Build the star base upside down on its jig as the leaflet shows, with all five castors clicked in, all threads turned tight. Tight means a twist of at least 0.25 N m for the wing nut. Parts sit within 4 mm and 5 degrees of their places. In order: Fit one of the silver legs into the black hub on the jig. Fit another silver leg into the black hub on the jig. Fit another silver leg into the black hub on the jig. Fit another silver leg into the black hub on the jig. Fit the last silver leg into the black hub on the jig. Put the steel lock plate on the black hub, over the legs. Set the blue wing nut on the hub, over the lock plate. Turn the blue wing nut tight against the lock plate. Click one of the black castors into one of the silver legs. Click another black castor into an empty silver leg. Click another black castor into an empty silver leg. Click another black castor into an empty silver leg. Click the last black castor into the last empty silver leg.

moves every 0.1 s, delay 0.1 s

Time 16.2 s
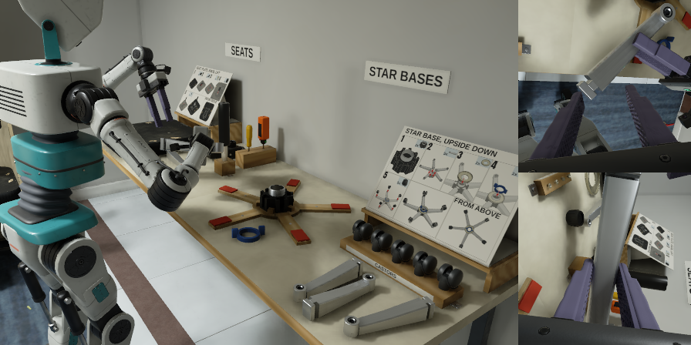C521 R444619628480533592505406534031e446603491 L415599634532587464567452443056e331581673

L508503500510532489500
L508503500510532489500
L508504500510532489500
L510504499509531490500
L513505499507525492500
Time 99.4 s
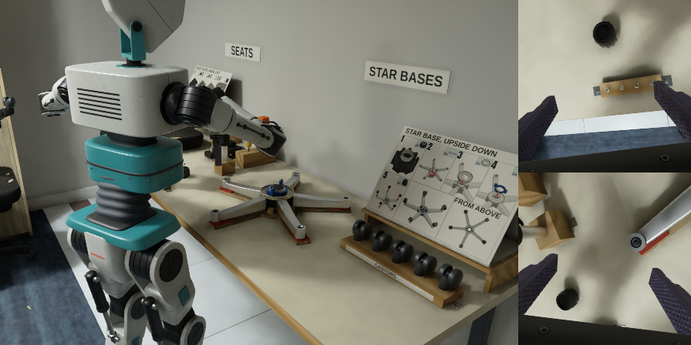C521 R459634658500591542503542409122e510596576 L391634670517592536557521420128e308584646

R501500500 L501500500 B493500532
B496500520
L501500500
R502500500
hold
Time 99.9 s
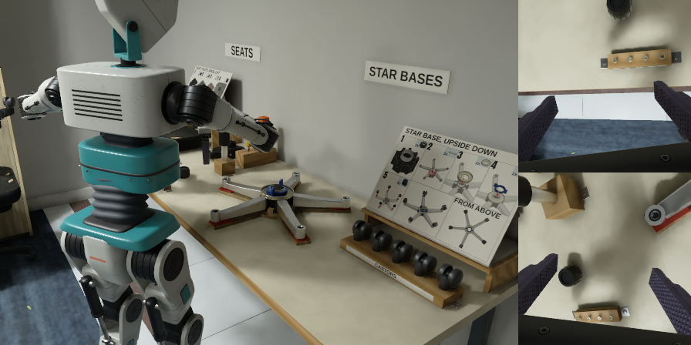C521 R448634660496591542511542410122e504596585 L379634667513592538563521426128e296584633

R500500500
L500500500
hold
hold
R502500498
R513501488
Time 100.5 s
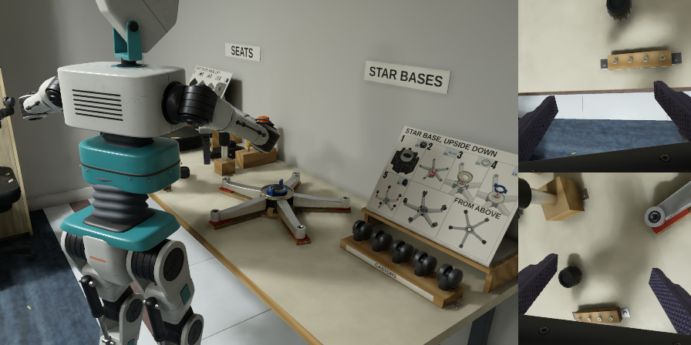C521 R449634660496591542511542410122e505596585 L379634667513592538563522426128e297584633

R525502476500499499500
R536502466499499498500
R543502460498498497500
R545503458498497496500
R545503458498497495500
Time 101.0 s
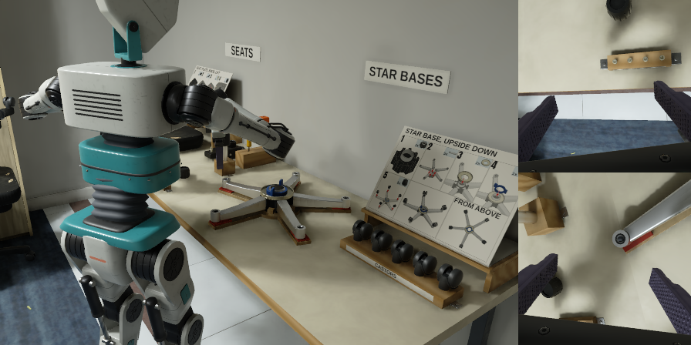C521 R465635647498591541514541410122e518596570 L379634667513592538563521426128e297584633

R545503457497496494500
R545503457496496494460
R546503457496496494460e519475444
R546503458497496494460e514470442
R545503458497496495500
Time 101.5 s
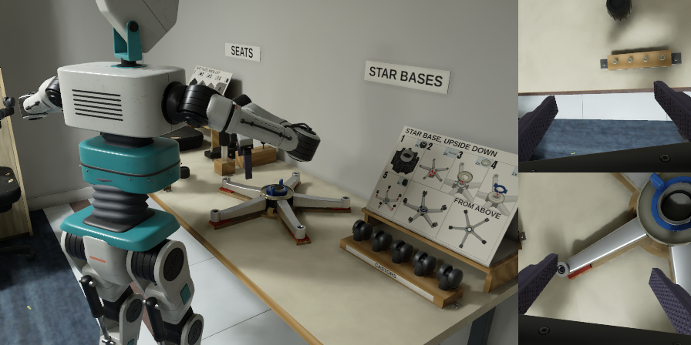C521 R491636624505593537525535410122e533587540 L379634667513592538563521426128e297584633

R545503457496496495460
R546503457496497494480
R546502458497497494500
R546502457497496495500
R546503457496496495500
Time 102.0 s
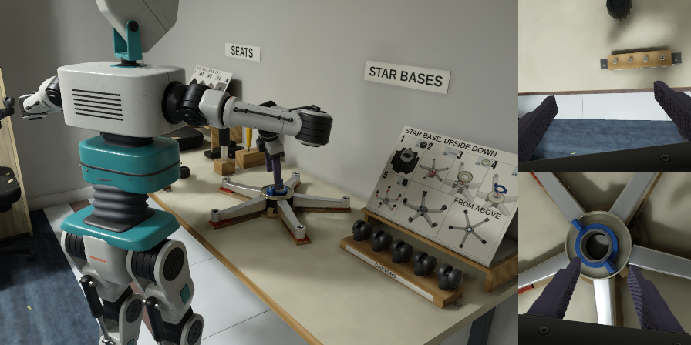C521 R517638601512594533535527410062e534566508 L379634667513592538563521426128e297584633

R545503457496496494500
R546503457496496494500e480466473
R546502457496496495500
R545502457497496495500
R545503457496496495500
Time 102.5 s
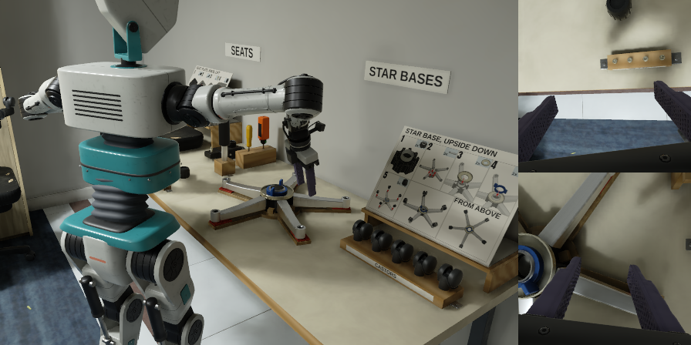C521 R544639578519594528545517412062e524544491 L379634667513592538563521426128e297584633

R546502457496496495500
R546502458496496494500
R545503457496496494500
R545504457496496495500e497500496
R545505458496497496500e500507496
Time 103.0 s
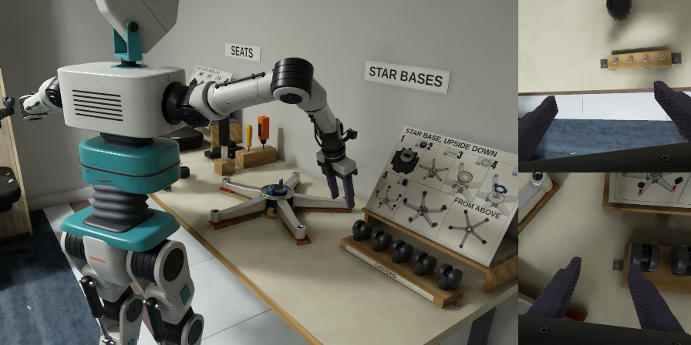C521 R570641555527593525553507415062e518535487 L379634667513592538563521426128e297584633

R542508461497497496500e503511498
R537512464498498497500e505514500
R527516473498499498500
R518518483
R509512492
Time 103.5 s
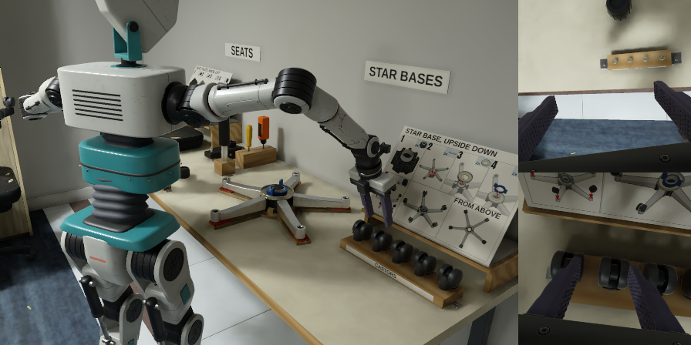C521 R592646536531593522556501417062e520542486 L379634667513592538563521426128e297584633

hold
hold
hold
R499509499
R499518499
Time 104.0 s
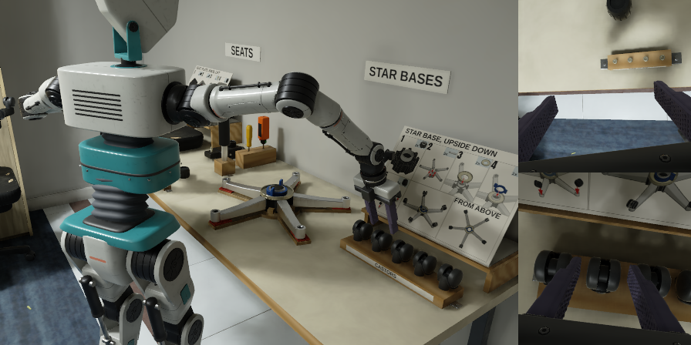C521 R595649534531593521556500417062e521544487 L379634667513592538563522426128e297584633

R499522500
R500523500
R500521500
R500516499500500500460
R500509499500500500460
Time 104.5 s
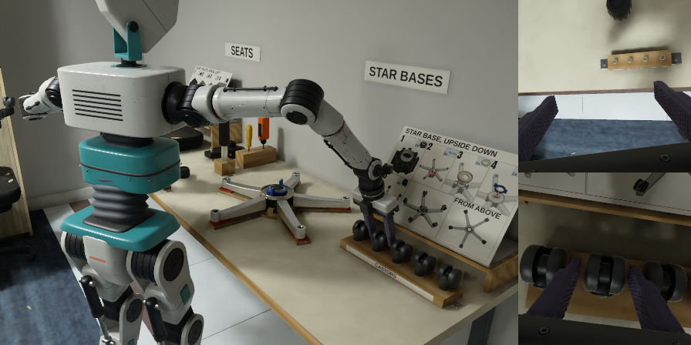C521 R594661534531592521556500417062e525548490 L379634667513592538563521426128e297584633

R500502500500500500460
R499500500500500500460
R500497500500500500490
R500484500500500500490
R499468501500500500490
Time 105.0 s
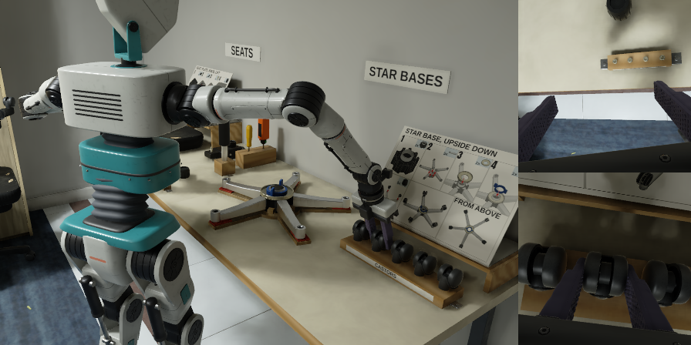C521 R594663533531592521556500417047e525549491 L379634667513592538563522426128e297584633

R497457503500501500500
R495454508500502500500e485480488
R490457521500506500500e488481493
R483462534501511500500e493482500
R477474544500513500500e501489506
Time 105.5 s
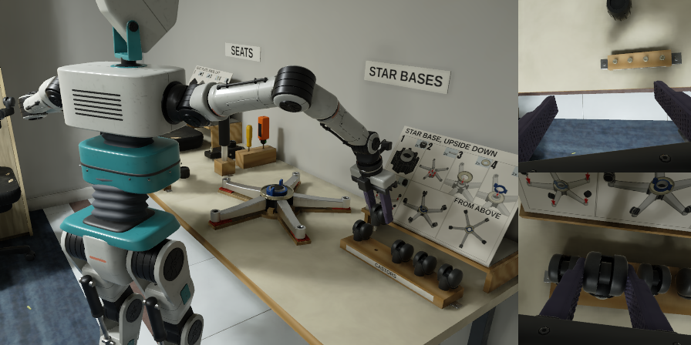C521 R592641538533592520552500415047e519539486 L379634667513592538563522426128e297584633

R474486550500513500500
R478496554501514500500
R484500556501514500500
R495500558501514499500
R506500559501514499500
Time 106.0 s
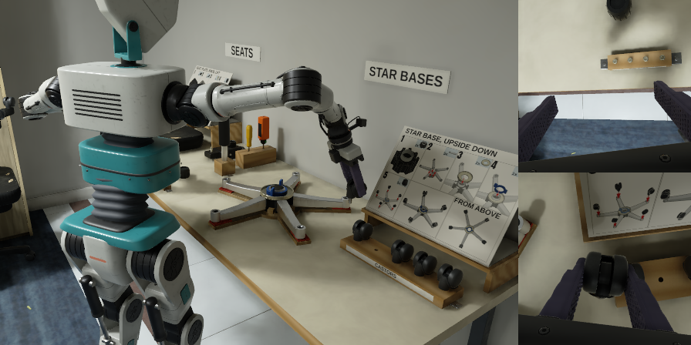C521 R579633565537592511529499404047e526544494 L379634667513592538563522426128e297584633

R519500556501515499500
R527501552501514499500e515562561
R531504548500513499500e508544568
R532507545500511498500
R527514537500507498500
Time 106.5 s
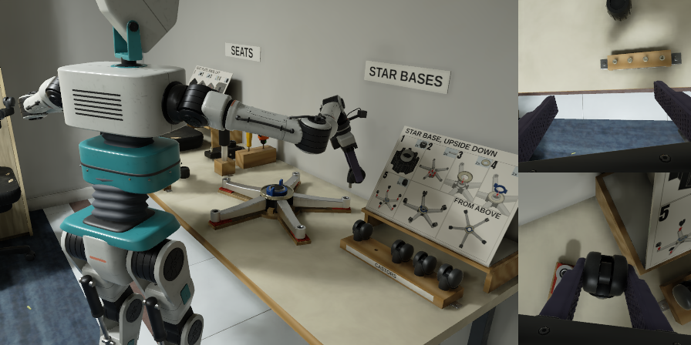C521 R588634596539592501502500400047e535578525 L380634667513592538563522426128e297584633

R521520528500503498500
R514524517
R508524509
R504515503
R502505500
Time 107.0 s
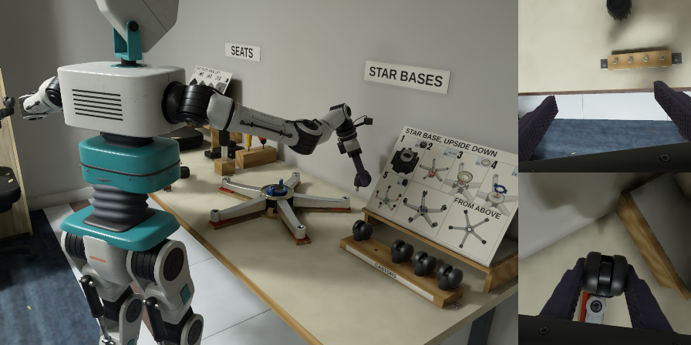C521 R597645610540591498494500400047e532584546 L379634667513592538563522426128e297584633

hold
hold
R488501501
R477502502
R476504502
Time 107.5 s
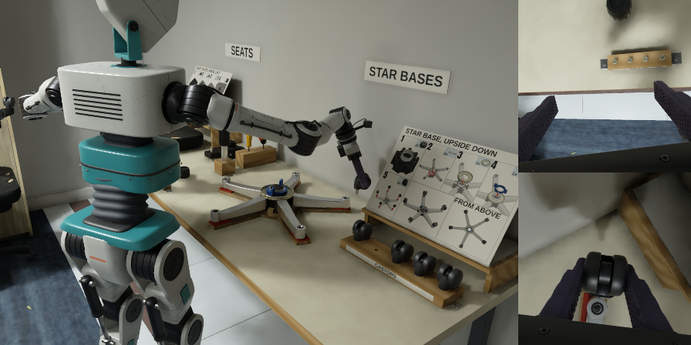C521 R595646610541591498495500400047e532585545 L380634667513592538563521426128e297584633

R481507501
R490509500499501501500
R497509500
R499509501
R500509500
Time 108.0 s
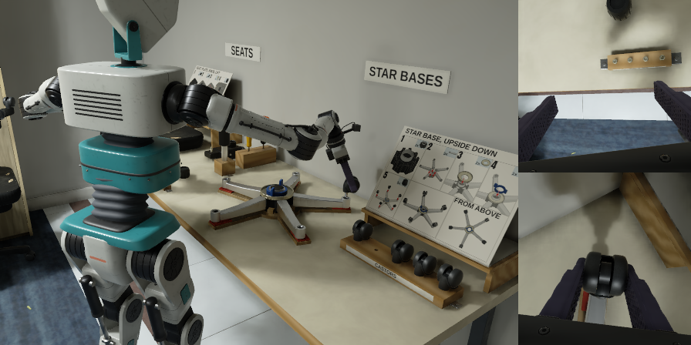C521 R587650610540591497494499400047e532587543 L379634667513592538563522426128e297584633

R500511500
R500514500
R500514500
R500512500
R499517499
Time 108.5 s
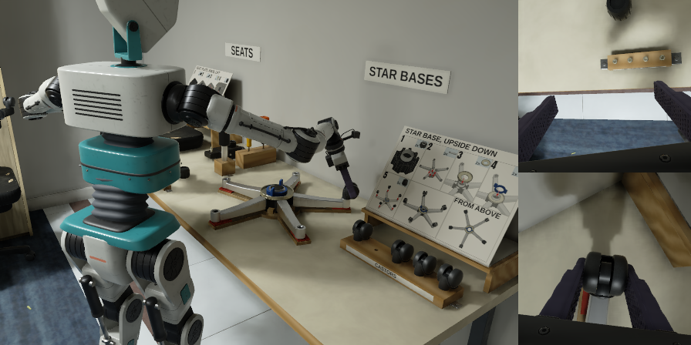C521 R587656611541591497494500400047e531589543 L379634667513592538563521426128e297584633

R499523499
R499524499
hold
hold
R499513500
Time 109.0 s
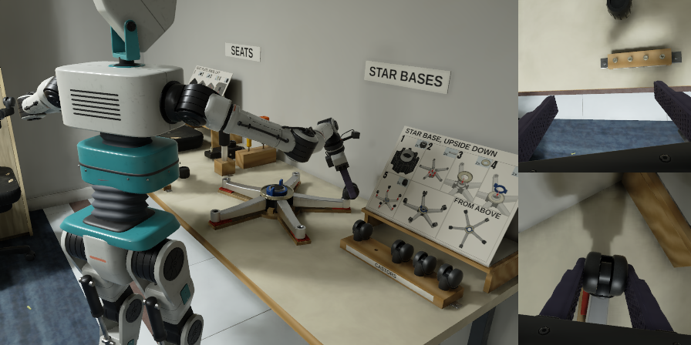C521 R587656610541591498494500400047e531590544 L379634667514592538563521426128e297584633

R499504500500500500515
R499502500
hold
R500501500
R501497500
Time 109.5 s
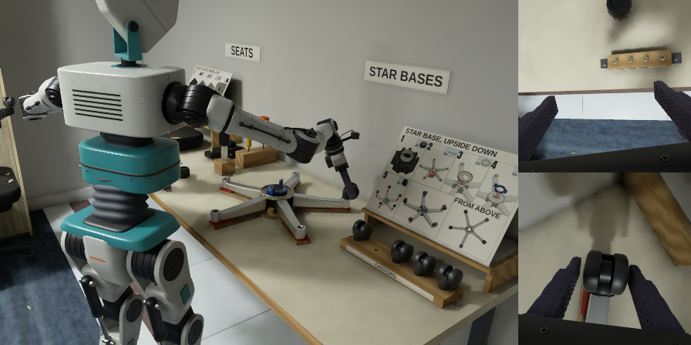C521 R587657611541591498494500400062e531590543 L379634667513592538563521426128e297584633

R501483500
R500469499
R498462492500499500500
R496464483500498500500
R494476466500496500500
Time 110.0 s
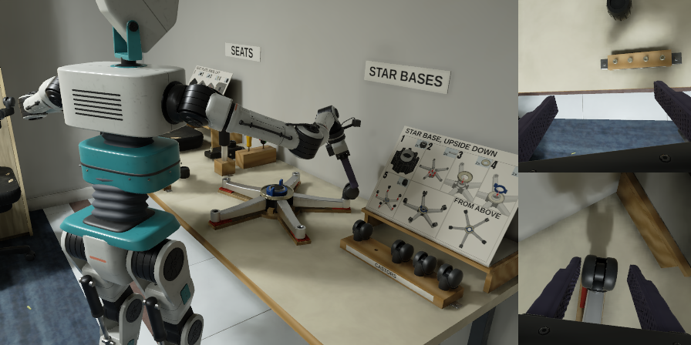C521 R587643608541591498495500400062e533586540 L379634667513592538563521426128e297584633

R491490449500493500500
R495498441500490500500
R500502440501489500500
R506502441501489500500
R510502442500489500500
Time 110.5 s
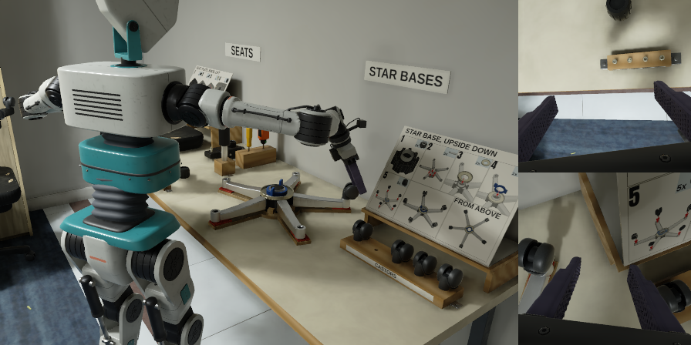C521 R586639579542590506512501401062e534567508 L380634667513592538563521426128e297584633

R514502442500489499500e481444475
R517502442501489499500e480456480
R519501443501489499500
R521501444501489498500
R521502446501489497500
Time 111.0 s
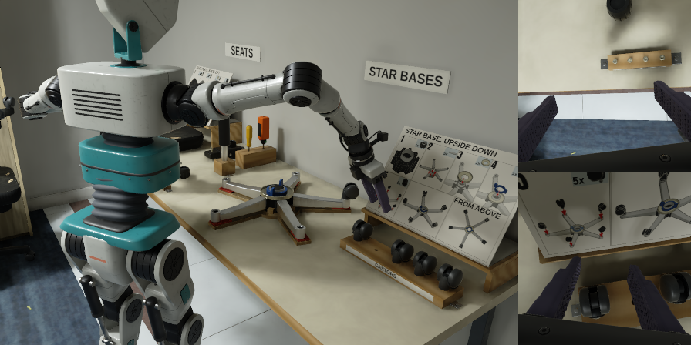C521 R596640547542589516533502405062e524539493 L379634667513592538563521426128e297584633

R521501446500489497500
R521502445500489497500
R521505445500489497500
R519509448500490497500
R517512453500492497500e498534490
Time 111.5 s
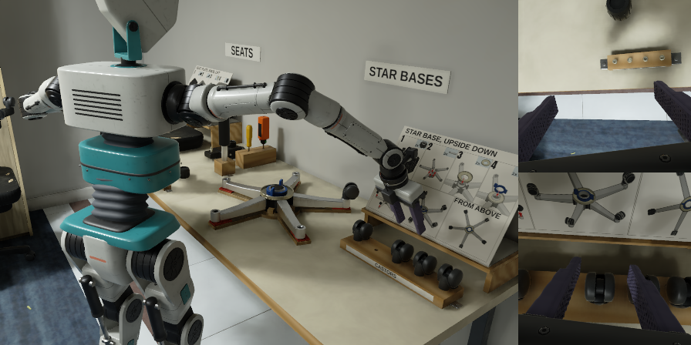C521 R610641517543586526551501414062e518544483 L379634667513592538563521426128e297584633

R513516464499495498500
R509518477
R505512488
hold
hold
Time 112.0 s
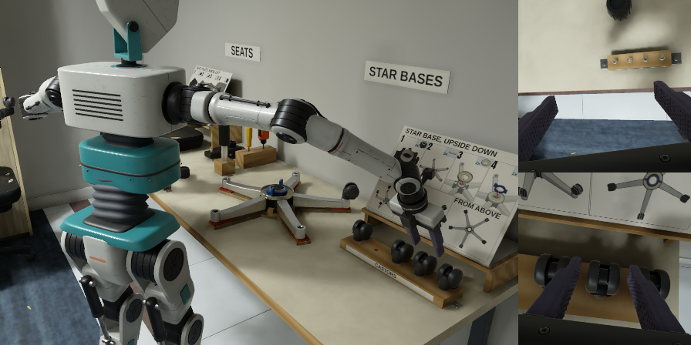C521 R616648503543586529556500417062e519557482 L380634667513592538563521426128e297584633

hold
R501510500500499500500
R501520500
R501524501
R500524500
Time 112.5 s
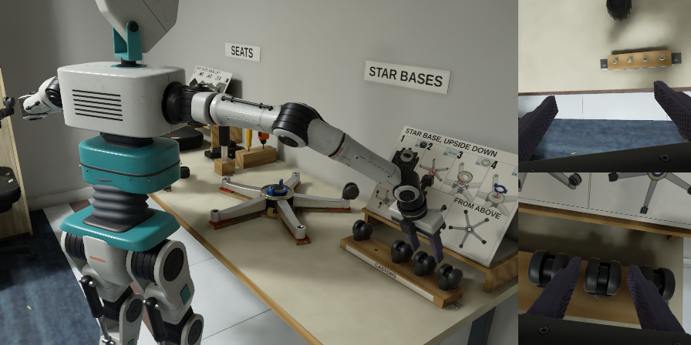C521 R616654503543586529557500418062e521560484 L380634667513592538563521426128e297584633

R500522500
R501517499500500499460
R501509500500500500460
R500503500500500500460
hold
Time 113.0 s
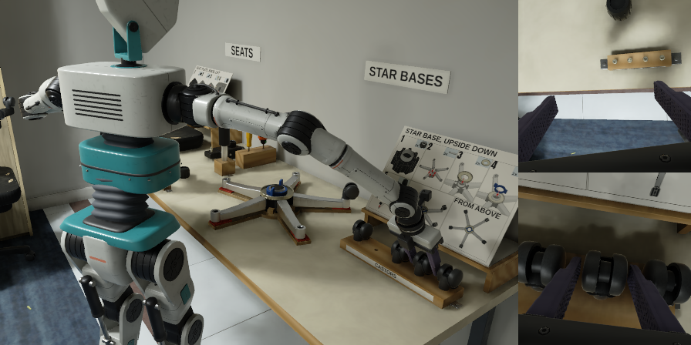C521 R616663503543585530557500418059e524565488 L379634667513592538563522426128e297584633

R499500499500500500460
R499500499500500500490
R499498499500500500490
R499485500500500501490
R499470500
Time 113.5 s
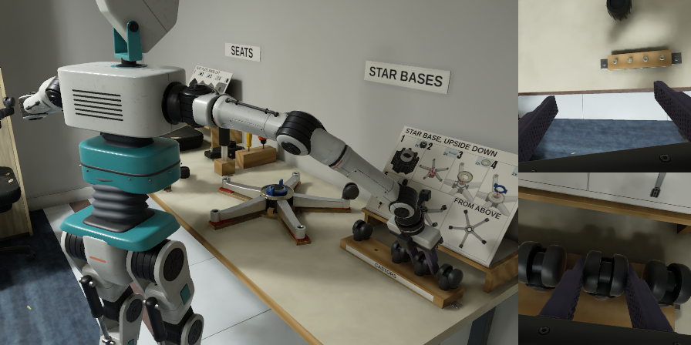C521 R616662503543585530557500418047e523565487 L380634667513592538563522426128e297584633

R499459500
R500452502500500499500
R500445507500499499500e486476486
R500441513501498500500
R499441520501497500500
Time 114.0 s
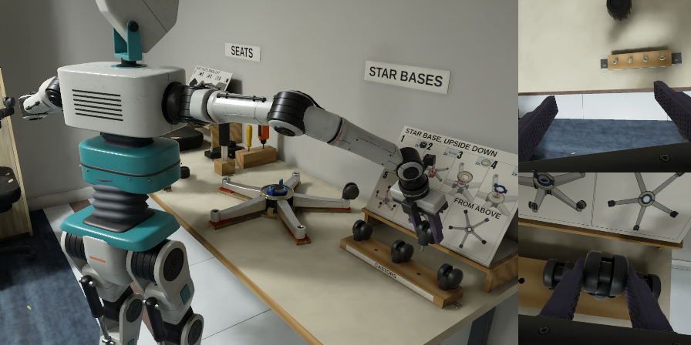C521 R616636504543586529557499418047e518552480 L379634667513592538563522426128e297584633

R498445529501496499500
R498456541501495499500
R497468551501494500500
R495483558501494500500
R493494562501494500500
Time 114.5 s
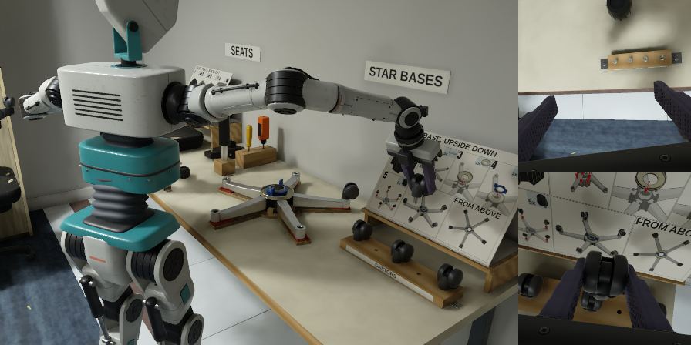C521 R613612525540585533564499423047e515541481 L379634667513592538563522426128e297584633

R489499562501495499500
R486500561501495499500e510502510
R483499561501494500500
R482499560501494500500
R480500559501495500500
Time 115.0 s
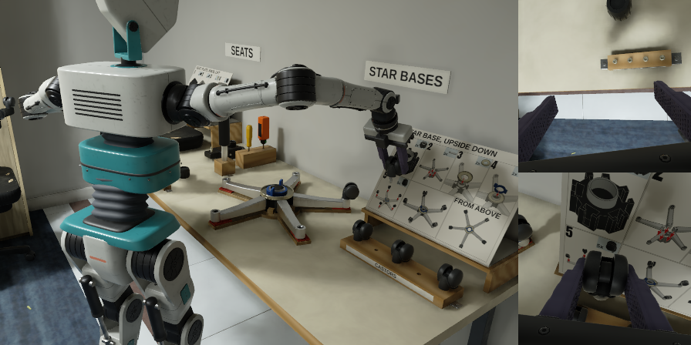C521 R604612559537585538572499431047e521540487 L379634667513592538563522426128e297584633

R479500559501495500500
R479500559501494500500
R478500559501494500500
R477500558500495500500
R477500558500495499500
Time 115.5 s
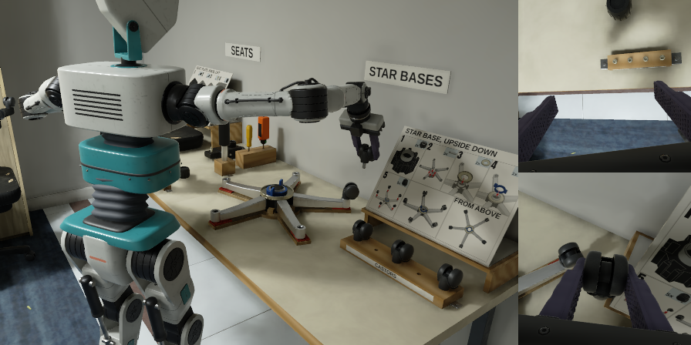C521 R591612592533585542579500438047e529550498 L379634667513592538563522426128e297584633

R477500558501495499500
R476499558501495500500e511543544
R476499558501494500500e508532548
R475499558501494499500
R475500558500495499500
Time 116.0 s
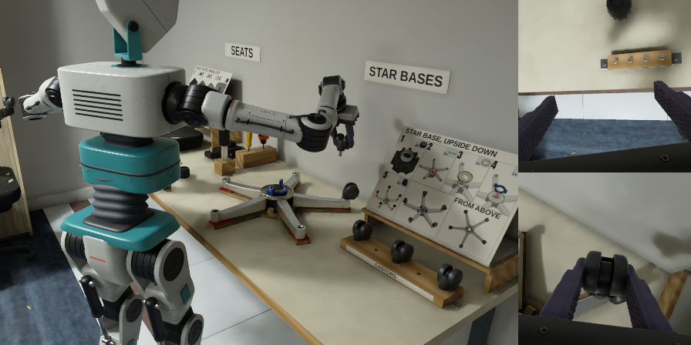C521 R576612624529584545585500447047e536574521 L379634667513592538563522426128e297584633

R475500558500495500500
R475500557501494500500
R475500557501494500500
R475502557501495499500
R475506557501495499500
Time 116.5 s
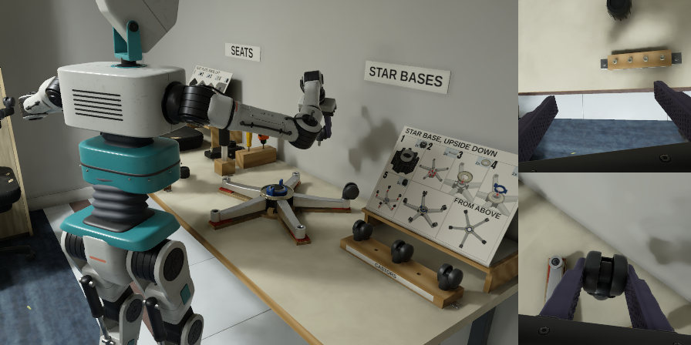C521 R561612655524585548590500456047e533581551 L379634667513592538563522426128e297584633

R476515554501495500500
R478524550501496500500
R482536541501497499500
R487545531501497499500
R493547520
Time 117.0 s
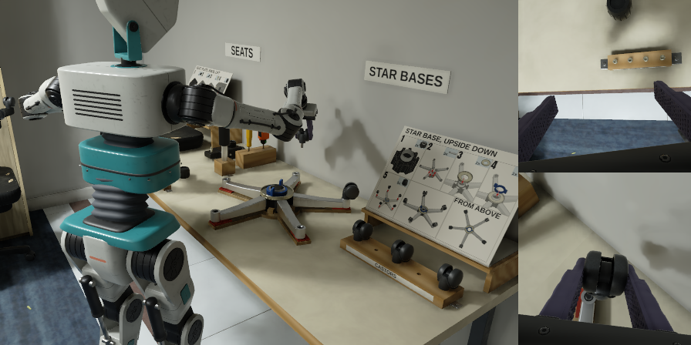C521 R547625682520584550593499463047e521583575 L379634667513592538563522426128e297584633

R496543510
R499537504
R500531501
R500518500
R500506499
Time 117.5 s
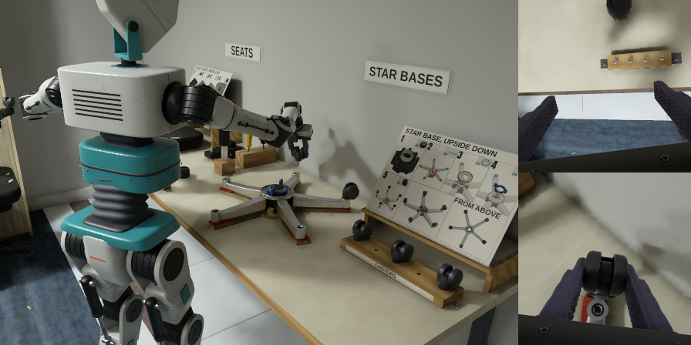C521 R545646686520584551593499464047e515589579 L379634667513592538563522426128e297584633

hold
hold
R497501492500500501500
R494502485
R494504484
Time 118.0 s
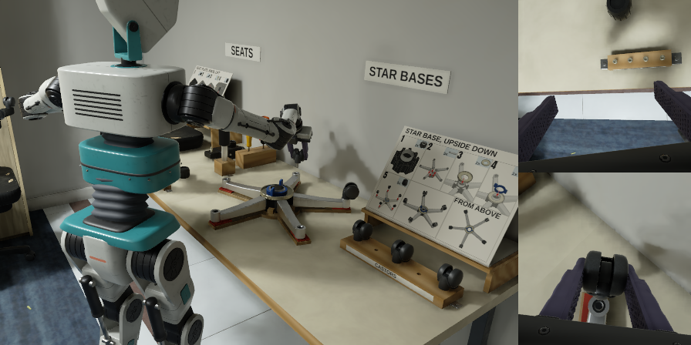C521 R545646684520584551593500464047e515591577 L379634667513592538563521426128e297584633

R495507488
R498508494
R500508498
R500509500
R499510500
